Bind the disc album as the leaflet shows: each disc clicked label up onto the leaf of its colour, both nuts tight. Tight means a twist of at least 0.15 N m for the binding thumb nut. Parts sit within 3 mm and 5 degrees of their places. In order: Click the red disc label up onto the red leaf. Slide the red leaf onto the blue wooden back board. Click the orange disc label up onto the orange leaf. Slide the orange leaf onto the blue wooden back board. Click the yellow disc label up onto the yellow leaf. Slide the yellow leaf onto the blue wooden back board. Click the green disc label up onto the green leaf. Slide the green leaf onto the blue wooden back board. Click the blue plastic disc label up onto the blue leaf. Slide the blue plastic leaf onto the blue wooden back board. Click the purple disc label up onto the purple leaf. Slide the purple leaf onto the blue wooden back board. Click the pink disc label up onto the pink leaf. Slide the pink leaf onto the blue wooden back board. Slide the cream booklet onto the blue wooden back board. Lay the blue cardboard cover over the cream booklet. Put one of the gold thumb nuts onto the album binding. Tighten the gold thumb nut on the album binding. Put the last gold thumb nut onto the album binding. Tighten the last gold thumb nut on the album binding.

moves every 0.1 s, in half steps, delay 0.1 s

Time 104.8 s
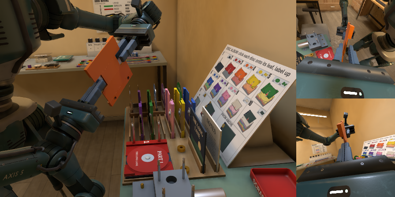C523 R464542387546449572584499446000e418531286 L472532404454550427415500553018e462517509

R502514484515504515500e494514504 L518488520505496498500
R510520480529508529500e487534510 L522492520512492496500
R521526476544514544500e480550518 L521504511519488495500
R528530475553518555500e477558525 L520514499526484494500
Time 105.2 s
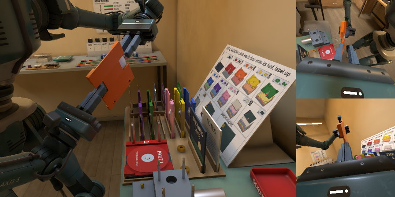C523 R465545383557446562580521444000e417534287 L476530408458555428413498550018e461515510

R530534474560518559500e475556529 L516520492531480493500
R532538474562518560500e475552529 L516522492532480491500
R531540476562518560500e476546527 L516524492530480491500
R529542477561518562500e479538524 L516524492532480491500
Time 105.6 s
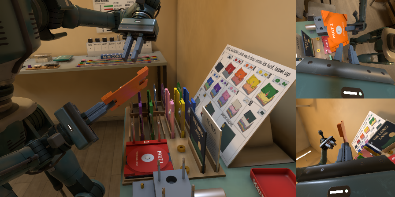C523 R472553377586458530552574456000e411546293 L480534406471573438407493536018e465513508

R526546478560518559500e483530521 L516522492532480491500
R525548480553516555500e486524518 L516520494532480491500
R524556488543512544500e490522518 L516522494532480491500
R521558496529508529500e495518517 L516522494529480493500
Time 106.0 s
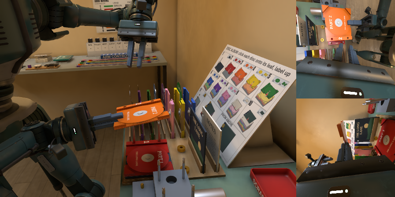C523 R477563373599490507510599490000e408553297 L483539405484587454402493520018e471511501

R515554500515504515500e499514519 L516520494529480493500
R509544504 L516518494532482491500
R505532504 L514518493530482491500
R502516501500500500500 L513516495526482494500
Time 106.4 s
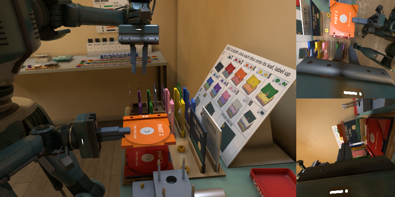C523 R480574373600500503500600500000e407556301 L486543404493595471400495507018e478510492

L509512499519488495500
L504506500512494496500
R500500500 L503504499505496498500
hold
